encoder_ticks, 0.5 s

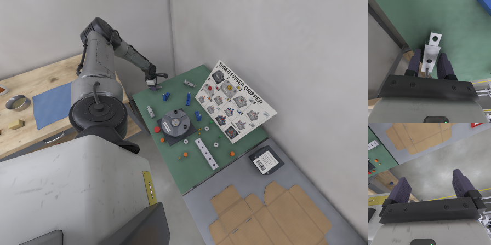R joints 13 122 6 122 128 -89 30, 319 -408 546, 0 0 -100, 0 -100 0, 94. L joints 66 90 -130 75 118 -30 -54, 184 727 24, -1 0 -100, -38 -92 0, 38. Torso joints 501. Base. Head 70 66. Camera 180 56 767, 14 38 -91, 94 -34 0
2199,3441,2116,3439,3499,1033,2388,94,2804,3076,563,2898,3390,1706,1430,38,501,0,0,2048,2844,2798

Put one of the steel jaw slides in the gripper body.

2199,3441,2117,3438,3499,1033,2388,94,2804,3076,563,2898,3390,1706,1430,11,501,0,0,2048,2844,2798
